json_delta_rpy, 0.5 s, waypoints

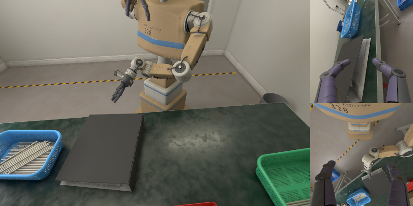R 282 34 425, 0 0 -100, 0 100 0, 126, tips 0 -74 146, 0 74 147. L 569 102 94, 88 8 -47, -38 -50 -78, 55, tips 0 36 146, 0 -35 147. Camera 894 667 643, -55 -48 -69, -64 77 -2

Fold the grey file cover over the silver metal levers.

{"done": true}
